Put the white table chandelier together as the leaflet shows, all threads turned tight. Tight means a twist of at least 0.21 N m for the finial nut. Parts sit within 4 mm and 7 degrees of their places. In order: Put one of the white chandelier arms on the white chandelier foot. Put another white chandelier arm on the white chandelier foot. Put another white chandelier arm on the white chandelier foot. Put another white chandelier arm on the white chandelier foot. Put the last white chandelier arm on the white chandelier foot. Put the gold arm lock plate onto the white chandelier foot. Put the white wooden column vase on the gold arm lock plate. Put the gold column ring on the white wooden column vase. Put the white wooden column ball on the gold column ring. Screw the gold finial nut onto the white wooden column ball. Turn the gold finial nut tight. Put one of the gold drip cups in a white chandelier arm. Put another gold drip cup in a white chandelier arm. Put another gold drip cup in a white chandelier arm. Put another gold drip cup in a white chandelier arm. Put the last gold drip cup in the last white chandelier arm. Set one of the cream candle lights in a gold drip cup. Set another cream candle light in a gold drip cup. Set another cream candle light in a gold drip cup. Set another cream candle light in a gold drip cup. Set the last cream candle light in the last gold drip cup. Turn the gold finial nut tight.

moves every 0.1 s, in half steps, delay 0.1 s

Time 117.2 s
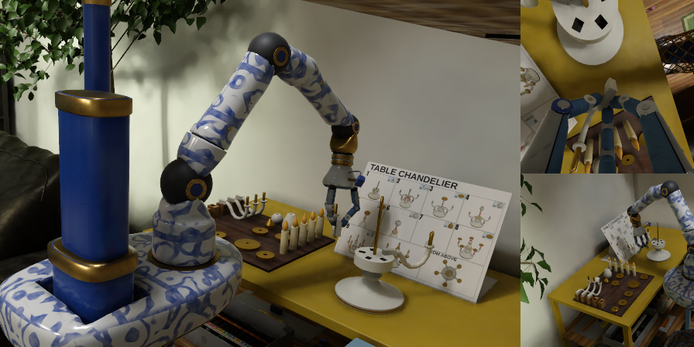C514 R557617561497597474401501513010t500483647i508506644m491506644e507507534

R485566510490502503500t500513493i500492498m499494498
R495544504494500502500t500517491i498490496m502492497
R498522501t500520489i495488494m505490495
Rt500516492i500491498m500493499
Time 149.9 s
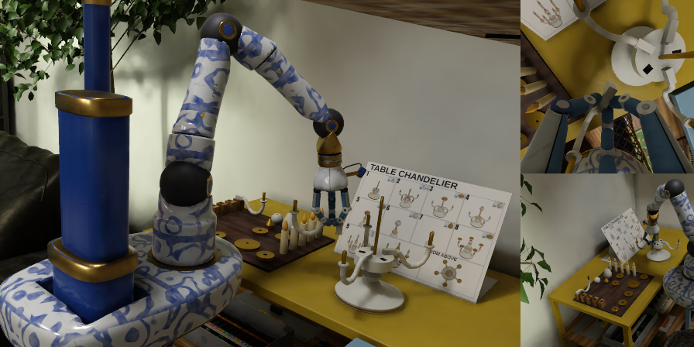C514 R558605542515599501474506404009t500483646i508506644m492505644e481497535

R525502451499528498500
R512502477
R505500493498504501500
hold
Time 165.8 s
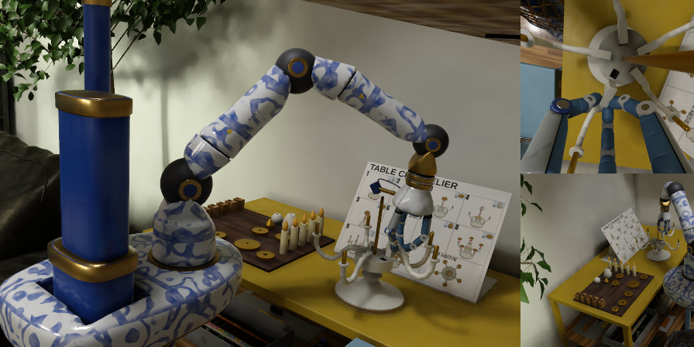C514 R589607516492599507587504550009t500482647i507506644m492506644e520512519

R488514520t500514493
R493516511t500516492i500492498m500493499
R500516503t500517491i498491496m502492497
R500514500i496490495m503491496
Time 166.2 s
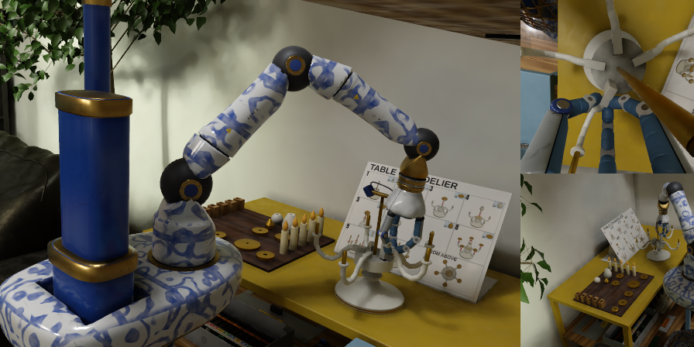C514 R588610518493599507587503549008t500483646i507506644m493505643e519511520

R500508500t500516492i497490496
hold
Rt500517491i497489496m504491496
hold
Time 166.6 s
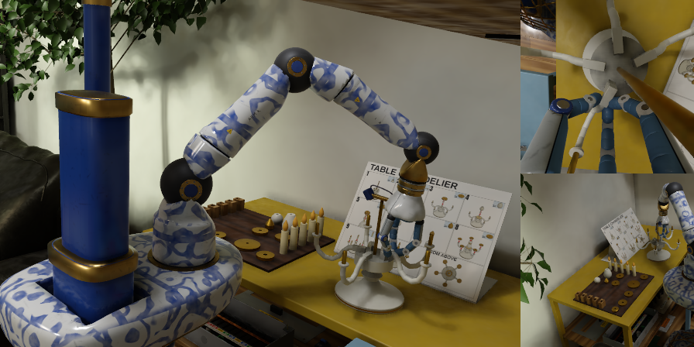C514 R588611518493599507587503549008t500483646i507506644m493505643e520512520

hold
R500508500499500498500
R500518500497500497500m503491497
R498522501495502497500
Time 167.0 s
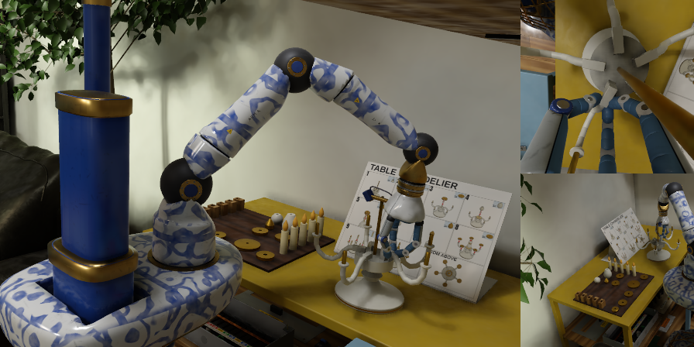C514 R588614518494600506587503549008t500483646i507506644m493505643e520512521

R498518501t500513494i498492497m503495498
R500510500t500505498i499497499m501498499
Rt500499500i501500500m499500500
R500500500t500499500i501501500
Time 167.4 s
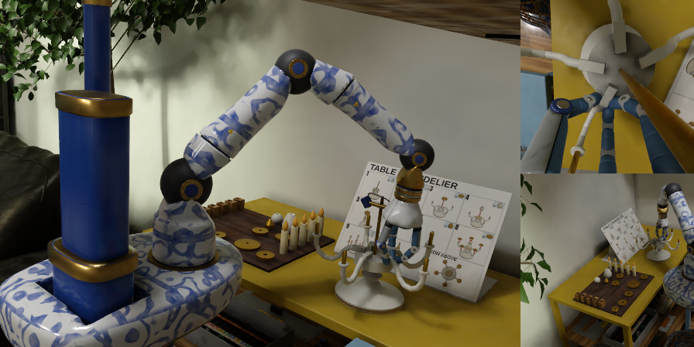C514 R588616518495600505587503548010t500481647i508507644m492506644e520513522

Rt500499500i502501500m498501500
Rt500498499i503501500m497501500
Rt500495500i508503501m492504501
Rt500494500i510504502m489505502
Rt500497500i509504502
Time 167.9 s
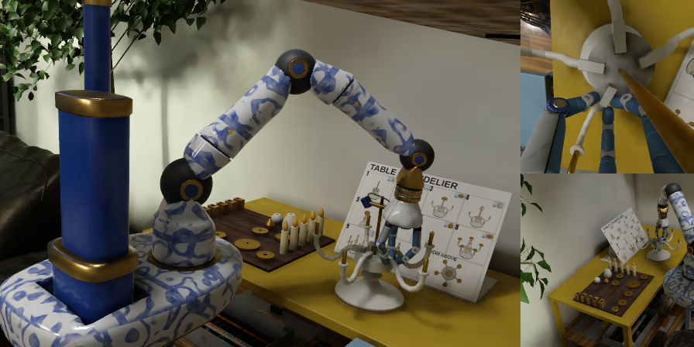C514 R588616518495600505587503548023t500476647i514509644m485509644e520513522

Ri508503502m494503502
R500498500i507503502m496501501
R500482500i507503502m498501501
R502460499
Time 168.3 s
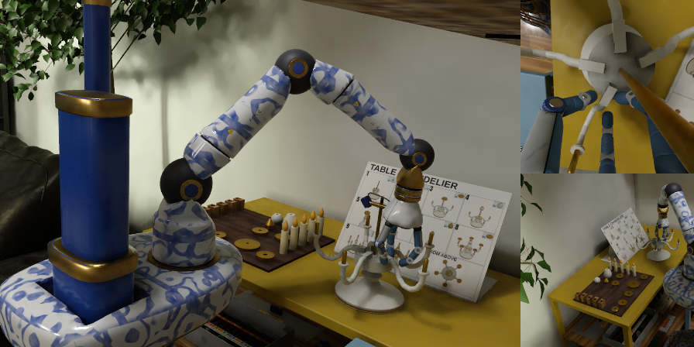C514 R588615518494600505587503548033t500475647i521512646m479512646e520512522

R502428499499496498500i501500500e476480502
R500406500499492498500i498499500m499500500e469474500
R495394507500490500500
R491396515500490500500t500497500i501501500m497502500
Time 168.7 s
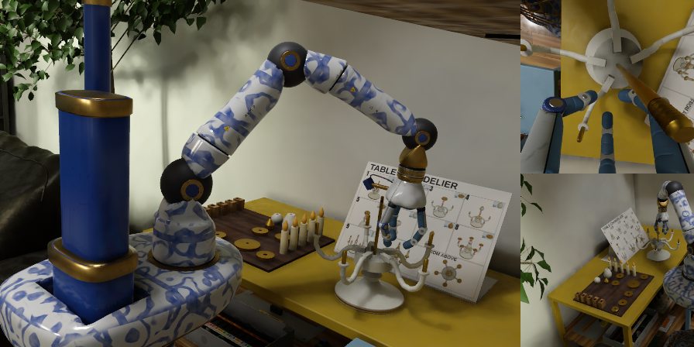C514 R588598519496600504585502552035t500475647i523513647m479512646e513507521

R479416538499488498500t500491500i507504500m492505500
R464442563499484498500t500486500i512507500m488507500
R453476582498484501500t500484500i515508500m485508500
R449506589498486501500t500483500i515509500m485509500
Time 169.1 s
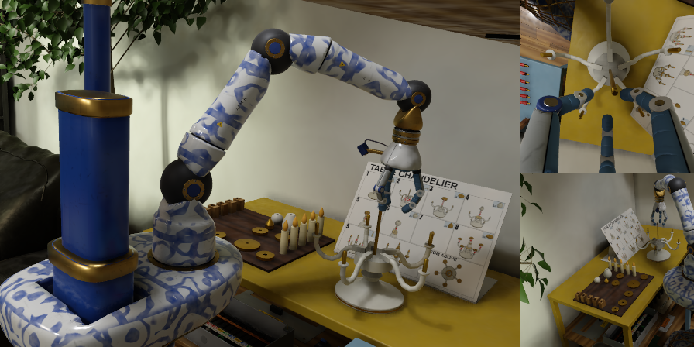C514 R582582529497600503580501560056t500464647i531518647m470518647e504501522

R445524591500486500500t500484500i515509500m485509500
R441528589500486500500m490506500
R438530585500488500500
R435532582500488500500i502501499
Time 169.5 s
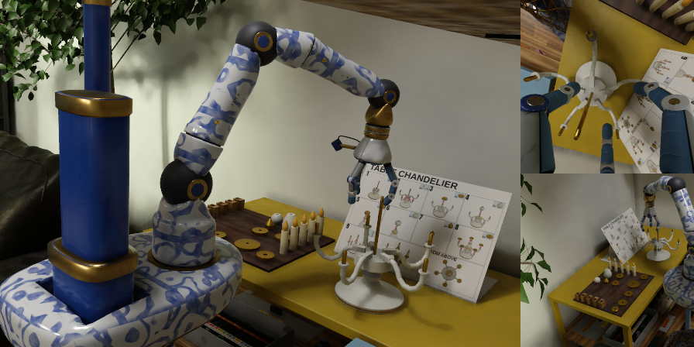C514 R568589550496600501572502569093t500445647i547527647m453527647e496499526

R430532578500486497500
R426532574502486499500
R422530569500488500500
R420530566500488500500
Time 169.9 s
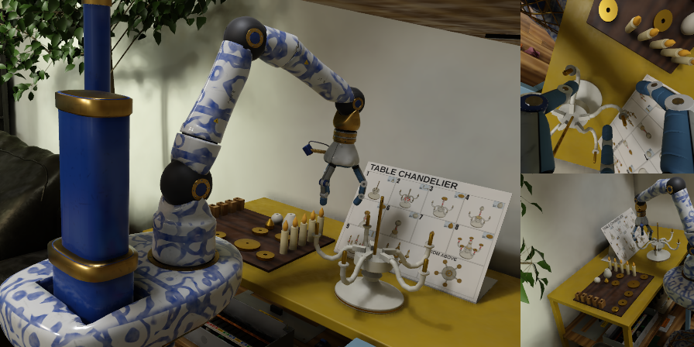C514 R554595565497600501566501575094t500445647i547527646m453527647e490497528

R416530561502486499500
R411530555502486499500
R407532550500486500500
R407532548500488500500
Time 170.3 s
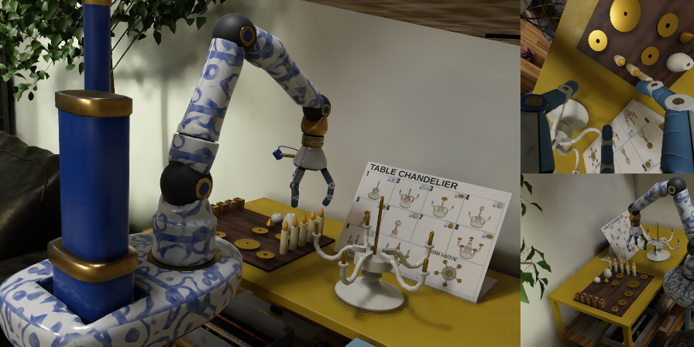C514 R534602577499600501558500581094t500445647i547527646m453527647e484496530

R406532543500488500500
R405534539500486500500
R411548534500486500500
R422564531502488499500
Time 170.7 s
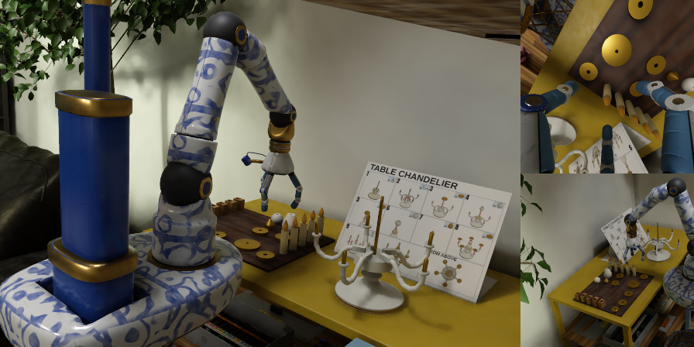C514 R514609586499600500550500587094t500445647i548527646m453527647e479496533

R441580523502488499500
R460588515500488500500
R481574508501490502500
R494550502
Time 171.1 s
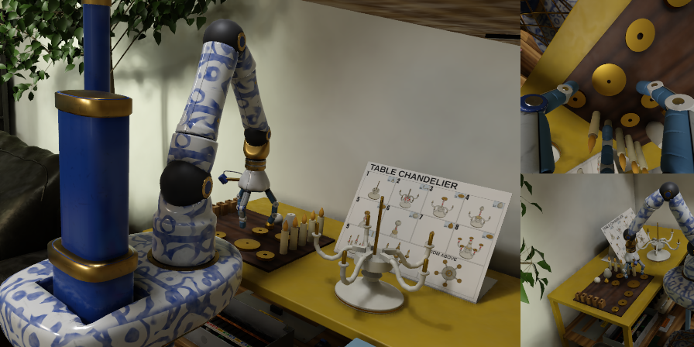C514 R502627591500600500542500591094t500445647i548527646m453527647e481502545

R499524498
hold
R500500500
hold
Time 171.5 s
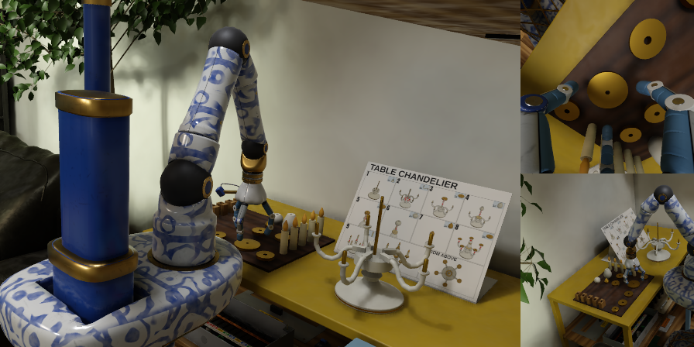C514 R502632591500600501541500591094t500445647i548527646m453527647e482503547

R500502500
R500508500500498500500
R498518501
R498532501
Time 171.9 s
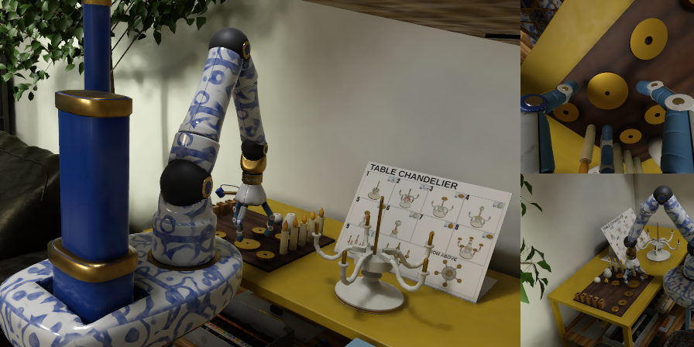C514 R502634591500600501540500591094t500445647i548527646m453527647e483504548

R500540500
R500534500
R500524500
R500512500
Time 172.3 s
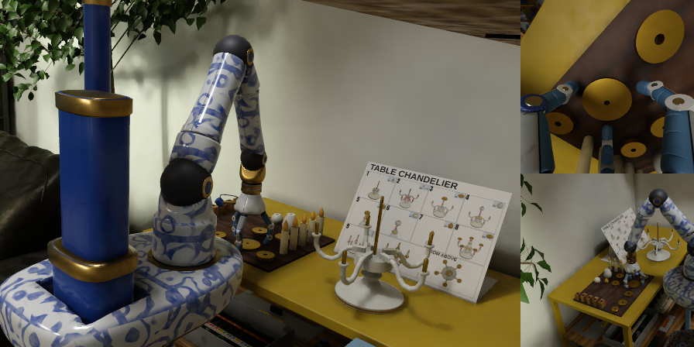C514 R501642591500600500540500591094t500445647i548527646m453527647e485508553

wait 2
Rt500503500i497498500m502499500
Rt500505500i495497500m504498500
hold
Rt500504500i495497500m504497500
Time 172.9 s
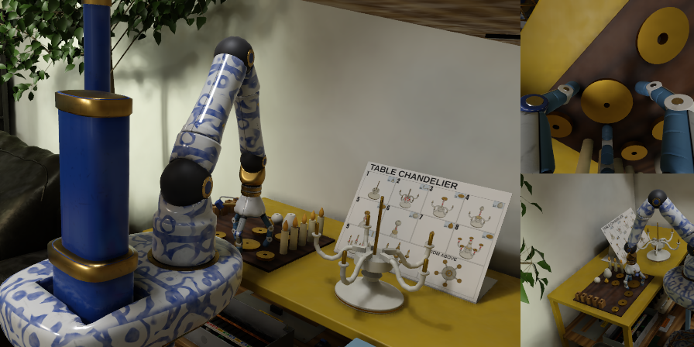C514 R502642591500600501540499591087t500449647i544525646m455526647e485508554

Rt500504500i495497500m504497500
Rt500504500m504497500
Rt500505500i496498500m504498500
Rt500505500i496498500m504498500
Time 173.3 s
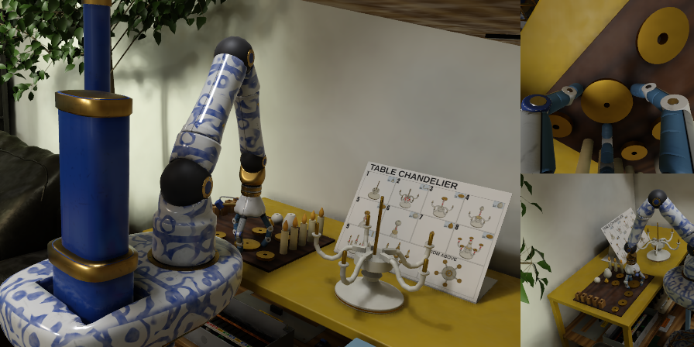C514 R502642591500600501540499591077t500454647i539523646m459523647e485508554

Rt500500499i500500501m504498500
Rt500501500i499499500m501500500
Rt500507499i492495499m507496499
R500502500t500513498i486491497m513492497
R500498500t500515497i482489495m518490496
R500482500500498500500
R502460499500494500500
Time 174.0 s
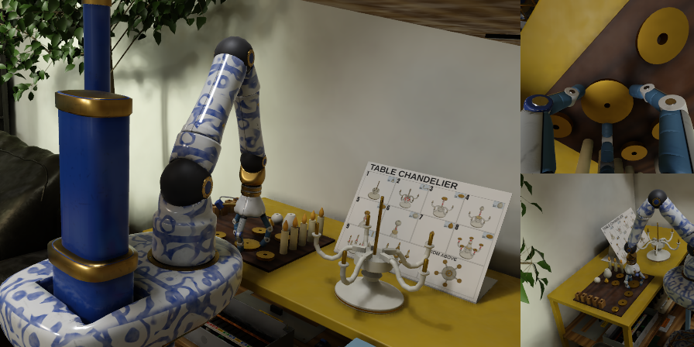C514 R502641591500600501540500592072t500456646i537522646m462522646e485507552

R504430499500488500500
R510406497499480498500e472458438
R529400494499474498500e479464437
R551408492500470500500
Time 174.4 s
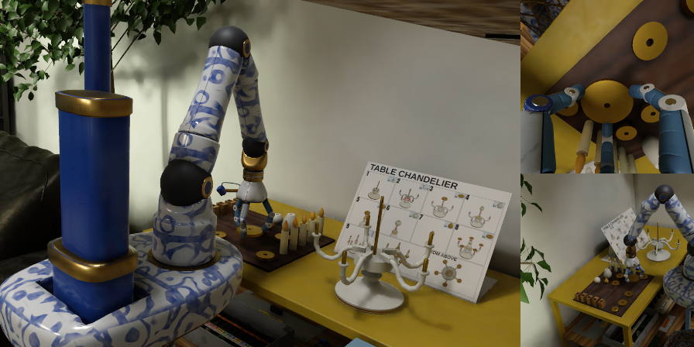C514 R503625591500600501529499596072t500456646i537522646m462522646e481499540

R574424486498468501500
R588440485498466501500
R594452480500466500500
R598456474499466498500
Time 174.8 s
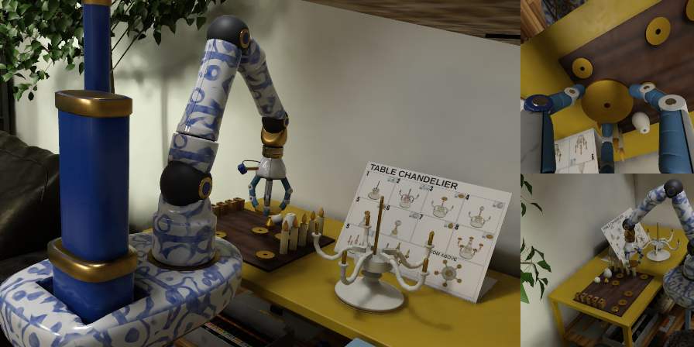C514 R520609588499600501505499600072t500456646i537522646m462522646e484497533

R596456468499466498500
R592456464500466500500
R589454458500466500500
R587454452499464498500
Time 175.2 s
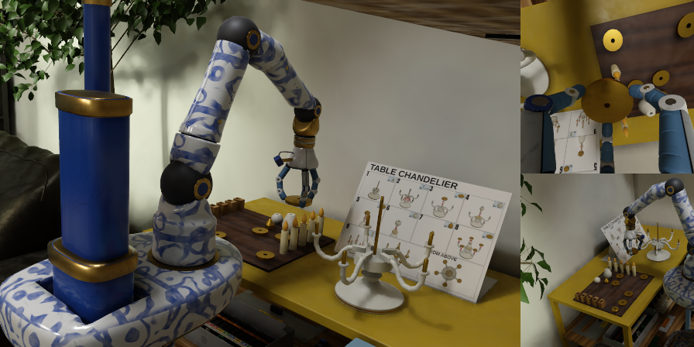C514 R541600581499600501479499598072t500456646i537522646m462522646e490498530

R584456444499464498500
R580454440500466497500
R573454435502466499500
R569456430500466500500
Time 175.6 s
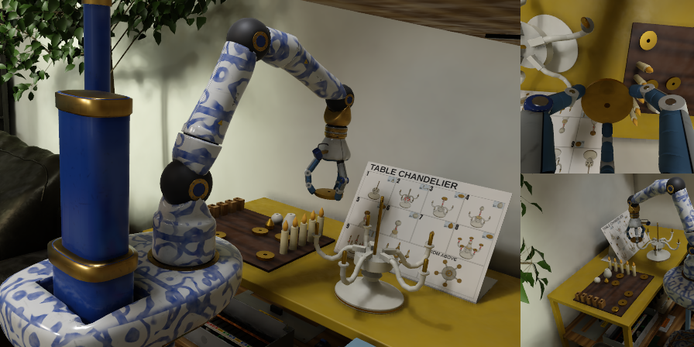C514 R559590569500600501455499589072t500456646i537522646m462522646e495498525

R566456426499466498500
R563456422499466498500
R558458419500468500500
R553460423500470500500
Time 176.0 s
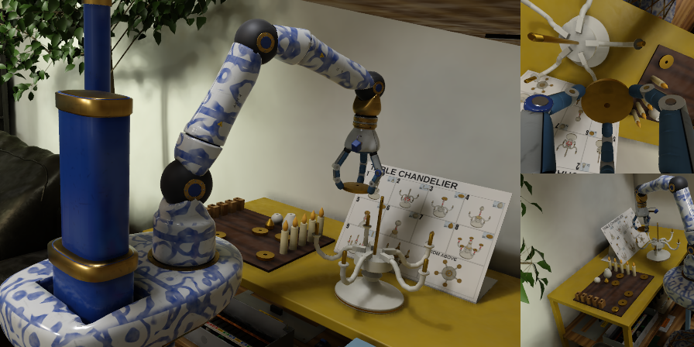C514 R575579550500600501431499573072t500456646i537522646m462522646e500499520

R541468440499476498500
R527480460499484498500
R512490480499492498500
Rm516490496
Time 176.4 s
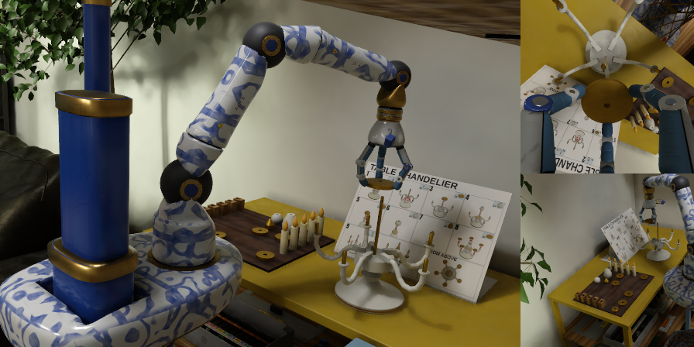C514 R581574540501600501422500563072t500456646i537522646m462522646e503500518

R500498500
hold
R500500497
R497502487
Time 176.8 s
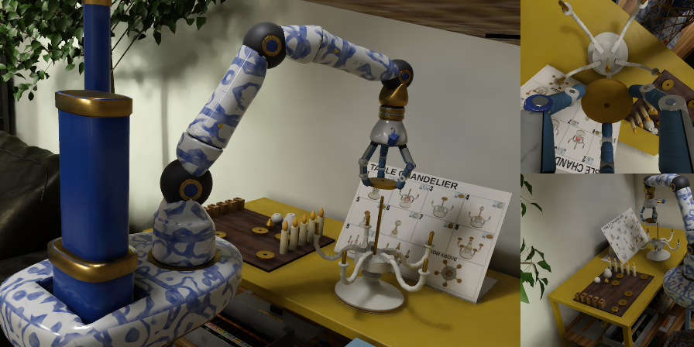C514 R581574540501600500422500563072t500456646i537522646m462522646e503500518

R494504471
R493504457
R492506452
R494512464
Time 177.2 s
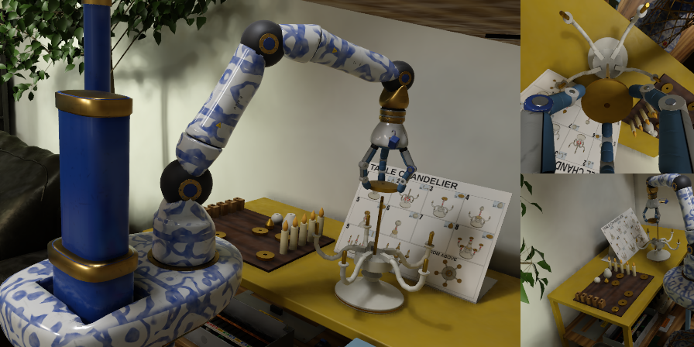C514 R580575533501600500422500563072t500456646i537522646m462522646e501499515

R496518480500500503500
R498516491
R500512497
R500506500
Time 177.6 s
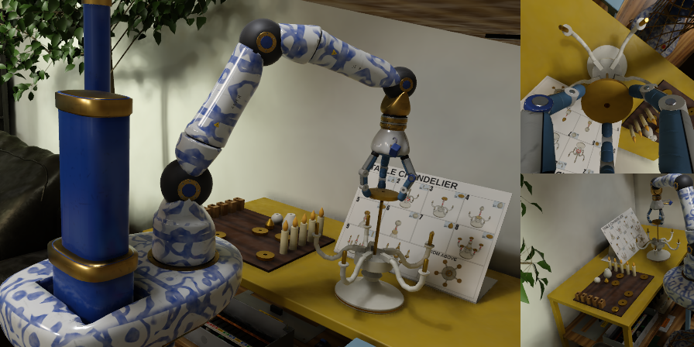C514 R580579529500600500422500563072t500456646i537522646m462522646e501499514

hold
hold
hold
R500512500
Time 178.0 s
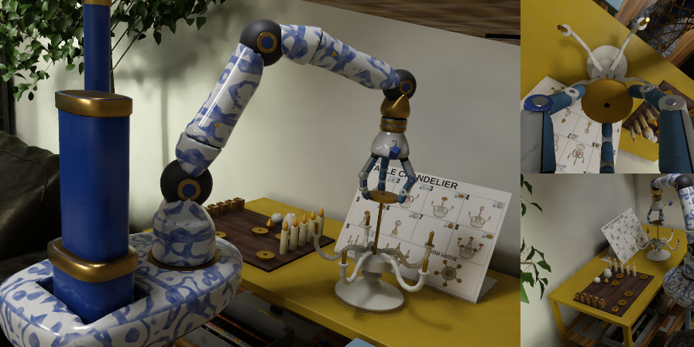C514 R580579529500600500422500563072t500456646i537522646m462522646e501499514

R500528500
R500540500
R500546500i483488495
R500550500
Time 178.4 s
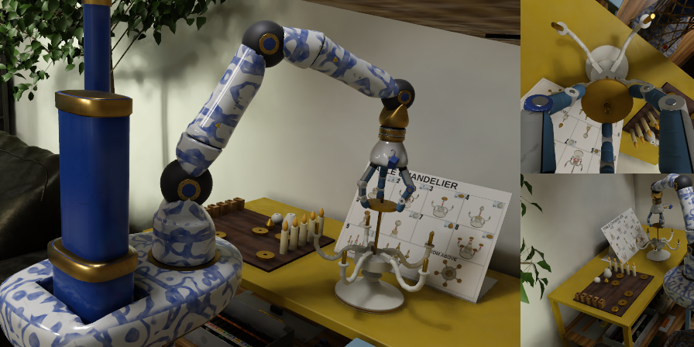C514 R580587529500600500422500563072t500456646i537522646m462522646e503500515

R500550500
R500548500
R500548500
R501542502
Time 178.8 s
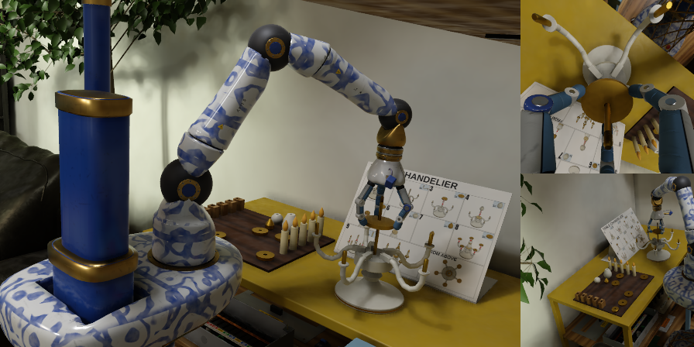C514 R580599529500600500422499563072t500456646i538521646m462522646e507502516

R501532502t500511498i487491497m512492498
R500518500t500504500i495497500m504497500
R500506500t500499500i500501500m499500500
Rt500499500i501500500m499500500
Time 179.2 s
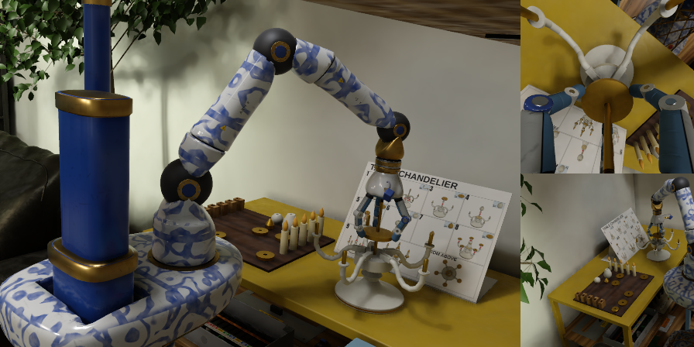C514 R580603529500600500422500563075t500454647i539523647m461523647e508503516

Rt500498500i501500500m498501500
Rt500498500i502501500m498501500
Rt500495500i505503500m495503500
Rt500494500i506504500m495503500
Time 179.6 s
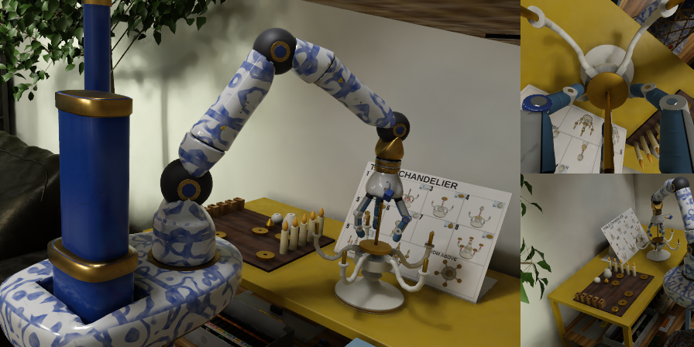C514 R580603529500600500422500563080t500452647i541523647m458524647e508503516

hold
hold
R500496500m499501500
R500480500
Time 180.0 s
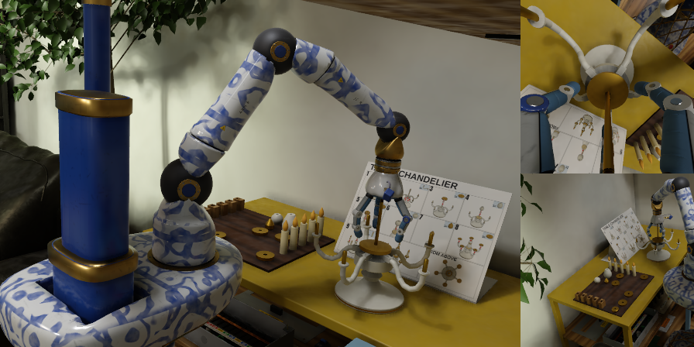C514 R580603529500600500422500563089t500447647i545526647m455526647e508503516

R500460500
R500434500
R500412500
R500404500
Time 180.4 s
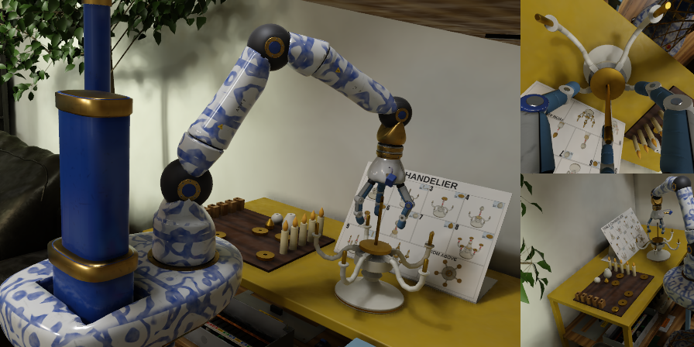C514 R580589529500600500422500563089t500447647i546526647m455526647e504500515

R498410501t500503500i498499500m502499500
R499436511500502500500t500505500i496498500m504497500
R499466527500508500500t500505500
R498500554500518500500t500505500i496497500m504497500
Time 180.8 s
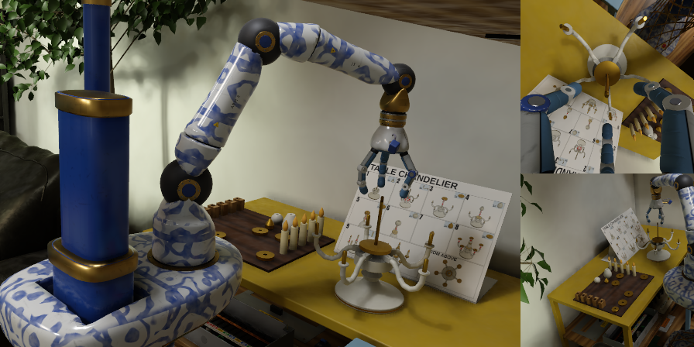C514 R579575533501600500425500566081t500452647i542525647m458524647e500499515

R495524579500526500500t500505500i496497500m504498500
R493534596500530500500t500504500i496497500m504498500
R490536601500532500500i497498500m504498500
R483538602500532500500t500507499i491495499m509495499
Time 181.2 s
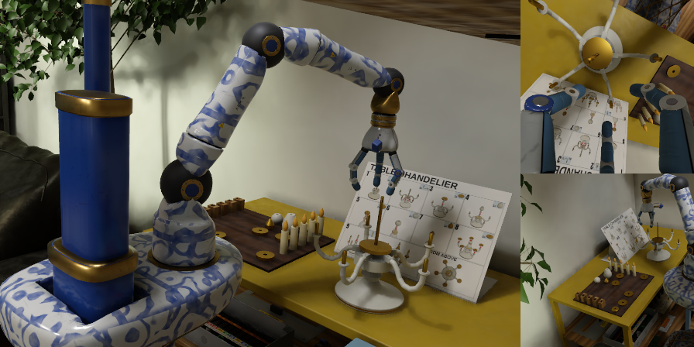C514 R577583554500600500442500582071t500457647i538521647m463521647e503501522

R480536602500534500500t500501500i499500500m501500500
R477536601503534500500t500499500
R470538599503534500500
R465538596502534499500i501501500
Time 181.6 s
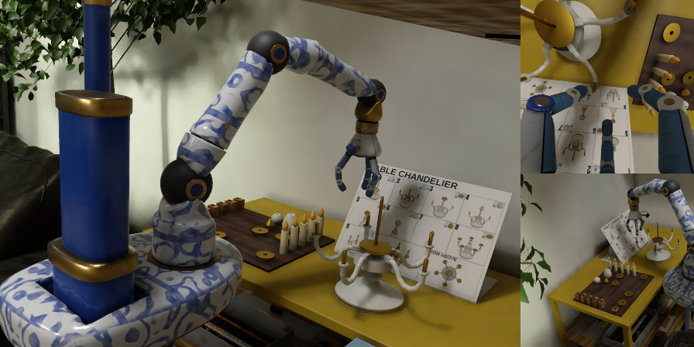C514 R571591576500600500465500594069t500457647i537521647m463521647e505505532

R462536596500536500500e493520555
R460536593500536500500
R454538592502534499500
R449538589502534499500
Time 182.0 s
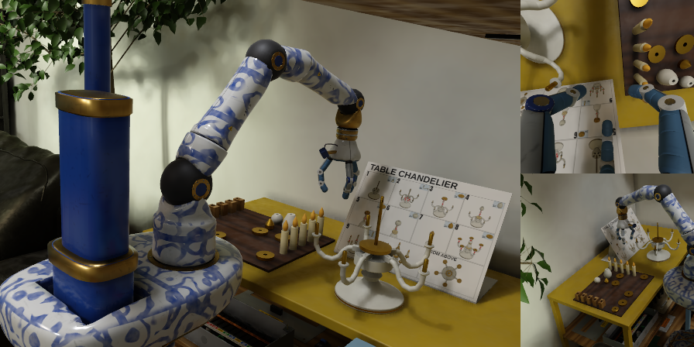C514 R563598594500600500488500599070t500457647i537522647m463521647e503510544

R444536587502534499500
R440536585503534500500
R438536582501534502500
R435536579500534500500
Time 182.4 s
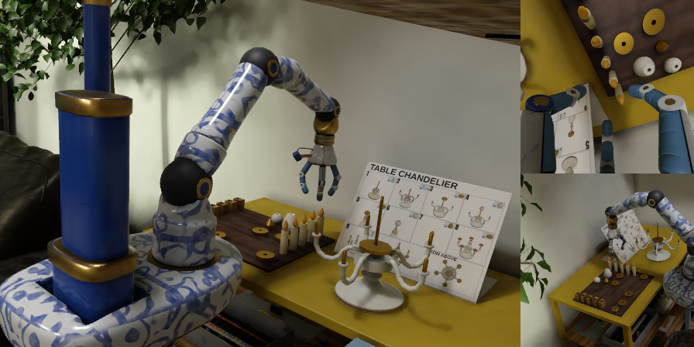C514 R550606612500600500513500599070t500457647i537522647m463521647e500515554

R433540576502532499500
R441554564502530499500
R456568547501528502500
R475564526501520502500
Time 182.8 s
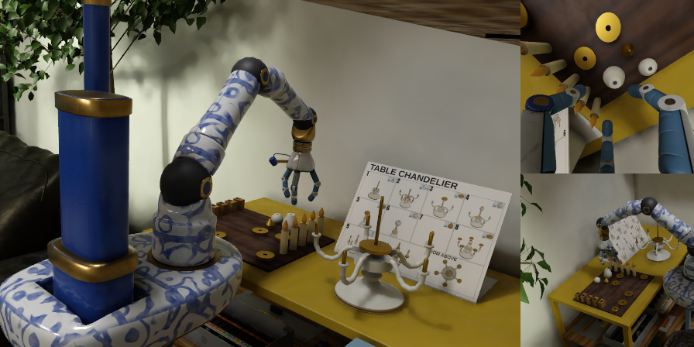C514 R537618626500600500536500593070t500457647i537522647m463521647e495521565

R491548508502512499500
R497524500
hold
hold
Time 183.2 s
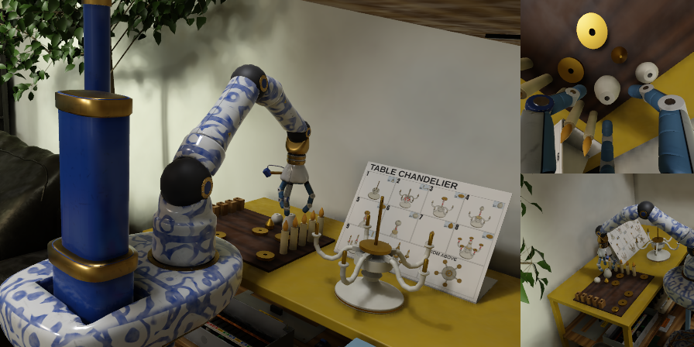C514 R535625627500600500541500591070t500457647i537522647m463521647e495524567

hold
R502510499
R502524499
R500538500
R498546501
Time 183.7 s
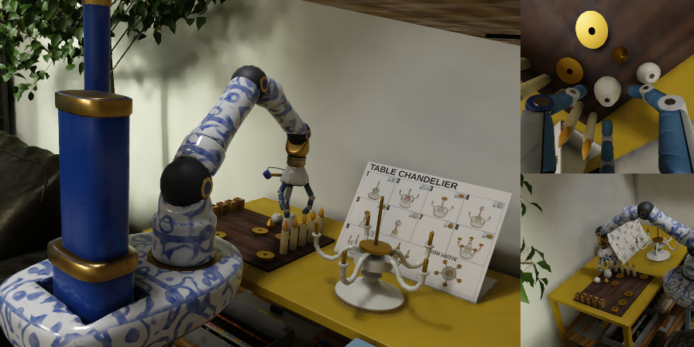C514 R536628627500600500541500591070t500457647i537522647m463521647e496526568

R500540500
R500528500
R500514500
R500504500
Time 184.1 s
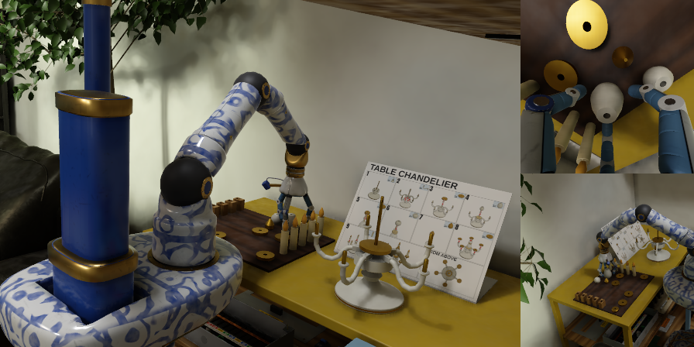C514 R535636627500600500541500591070t500457647i537522647m463521647e497529570

hold
Rt500503500i498498500m502498500
Rt500505500i496497500m504497500
Rt500505500i496497500
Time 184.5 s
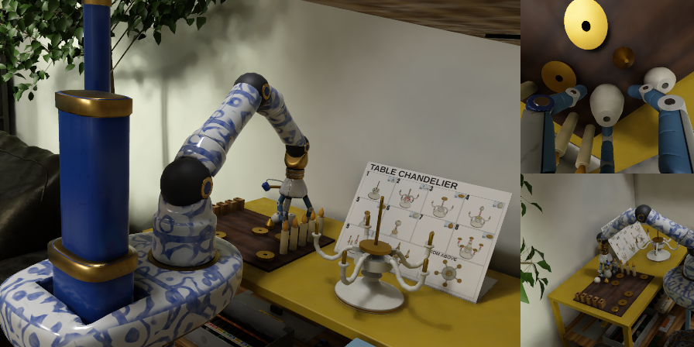C514 R535636627500600500541500591065t500460647i536520647m465520647e497529570

Rt500505500i495498500m504498500
Rt500505500i495498500m505498500
Rt500505500i495498500m505498500
Rt500505500i496497500m504498500
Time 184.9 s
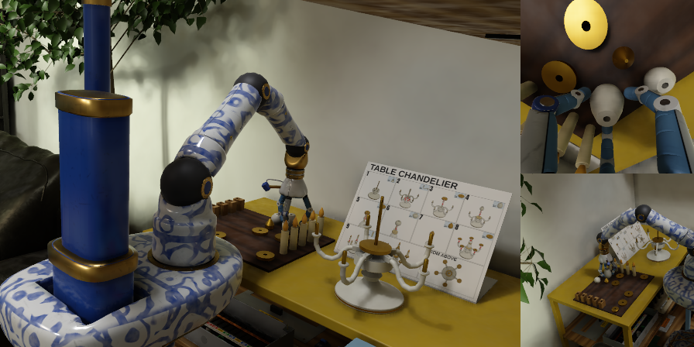C514 R535636627500600500541500591053t500466647i530518647m470518647e497529570

Rt500505500i496497500m504497500
Rt500505500i496497500m504497500
Rt500502499i497498499m503498499
Rt500507498i491494497m509495497
Rt500512496i485491494m515491494
R500496500t500514495i483490493m517490493
R500480500500498500500
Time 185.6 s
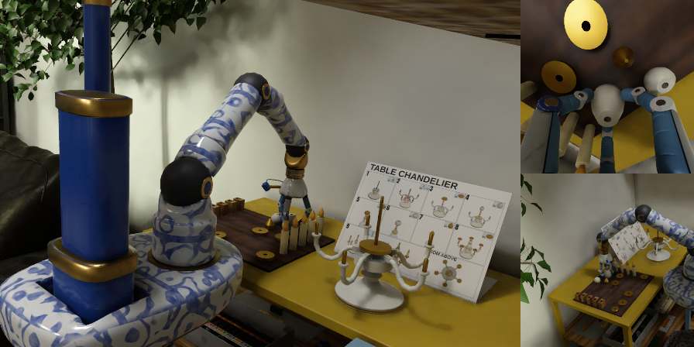C514 R535636627500600500541500591046t500470647i527515647m473516646e497529570

R502458499500496500500
R505430491500488500500
R509408482500480500500
R518402465500476500500
